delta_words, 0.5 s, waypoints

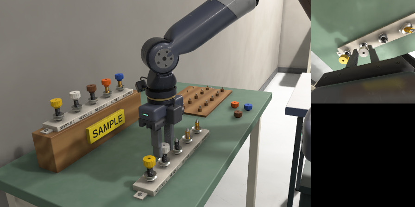R 0 347 631, -1 100 0, 62 0 79, 33. Base. Camera 410, -2 35 94, 100 5 0

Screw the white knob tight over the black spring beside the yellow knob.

R right 0 ccw 64 tipright 1 B500500500
